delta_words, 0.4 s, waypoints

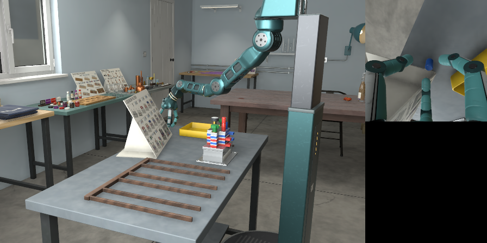R -83 465 1968, -10 99 -14, 93 4 -37, 53, tips 0 -35 152, 30 17 152, -30 17 152. Base. Camera 1316, 0 22 98, 100 -1 0

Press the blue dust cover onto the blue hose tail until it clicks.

R right 8 down 1 near 18 open 1t500500500i500500500m499500500 B500500500
